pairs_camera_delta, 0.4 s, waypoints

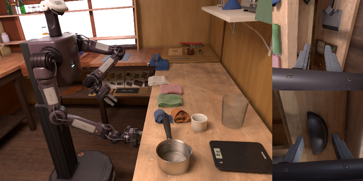R 83 280 1174, 98 -2 -18, -9 -91 -41, 56. L -144 76 1310, 77 64 3, -59 69 41, 27. Base. Camera 1514, -7 -91 -42

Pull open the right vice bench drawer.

R: position x=+20 y=+0 z=-3 | L: position x=+0 y=+0 z=+0
